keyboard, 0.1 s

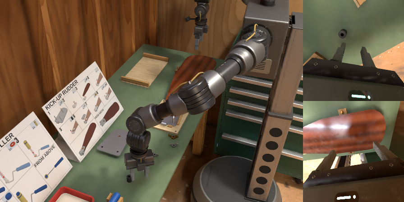R 283 920 1832, 0 100 0, 33 0 95, 110. L -44 1075 948, 0 100 0, 97 0 25, 46. Base. Camera 1124, 0 59 81, 100 0 0

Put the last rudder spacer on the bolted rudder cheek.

L> a10 r1 w4
